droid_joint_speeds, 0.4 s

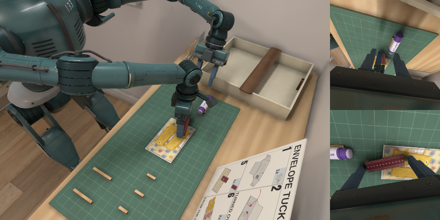R joints 95 -16 -118 49 -68 73 44, 506 104 29, 2 -4 -100, 28 -96 4, 110. L joints 86 58 -88 89 -70 77 -62, 497 258 104, 0 -42 -91, 100 0 0, 44. Torso joints 336. Base. Camera 727 -378 665, -36 57 -74, 85 53 0

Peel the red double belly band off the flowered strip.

[-0.02, -0.01, -0.01, -0.02, -0.01, -0.01, -0.02, 0.00, 0.00, 0.00, 0.00, 0.00, 0.00, 0.00, 0.00, 0.60, 0.000, 0.000, 0.000, 0.000]
